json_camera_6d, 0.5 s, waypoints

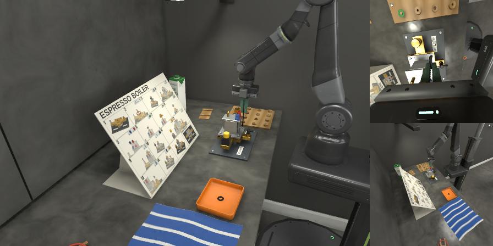R 275 -61 1182, 4 89 46, 90 17 -40, 4. Base. Camera 664, -4 -88 -46
{"arm": {"position": [0.275, -0.061, 1.182], "rotation": [0.434, -0.427, 0.793, 0.900, 0.170, -0.401], "gripper": 0.004}, "base": [0.000, 0.000, 0.000]}

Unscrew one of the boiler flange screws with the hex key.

{"arm": {"position": [0.275, -0.057, 1.184], "rotation": [0.239, -0.451, 0.860, 0.970, 0.078, -0.229], "gripper": 0.000}, "base": [0.000, 0.000, 0.000]}
